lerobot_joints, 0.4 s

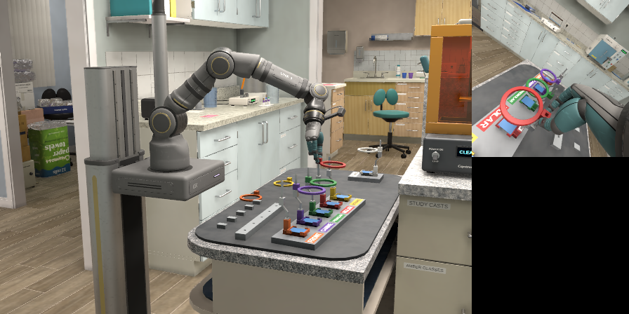R joints -6 38 17 79 -49 79 136, 555 32 168, 20 -2 -98, -9 -100 0, 3, tips 13 28 104, 13 49 105, 5 38 53. Torso joints 546. Base. Camera 957 -1467 481, -40 90 -19, 91 41 -1
{"j1.pos": -5.7, "j2.pos": 37.9, "j3.pos": 16.7, "j4.pos": 79.4, "j5.pos": -49.4, "j6.pos": 78.6, "j7.pos": 135.7, "grip.pos": 4, "thumb_x.pos": 13.3, "thumb_y.pos": 27.6, "thumb_z.pos": 104.3, "index_x.pos": 13.3, "index_y.pos": 48.6, "index_z.pos": 105.1, "middle_x.pos": 5.4, "middle_y.pos": 38.2, "middle_z.pos": 52.9, "t1.pos": 546.3, "forward.pos": 0.0, "left.pos": 0.0, "turn_left.pos": 0.0}

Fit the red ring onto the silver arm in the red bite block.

{"j1.pos": -5.8, "j2.pos": 37.8, "j3.pos": 16.4, "j4.pos": 81.2, "j5.pos": -50.0, "j6.pos": 76.5, "j7.pos": 137.7, "grip.pos": 0, "thumb_x.pos": 13.8, "thumb_y.pos": 40.1, "thumb_z.pos": 100.3, "index_x.pos": 15.2, "index_y.pos": 36.0, "index_z.pos": 100.3, "middle_x.pos": 5.4, "middle_y.pos": 37.6, "middle_z.pos": 53.4, "t1.pos": 545.9, "forward.pos": 0.1, "left.pos": -0.1, "turn_left.pos": 0.0}
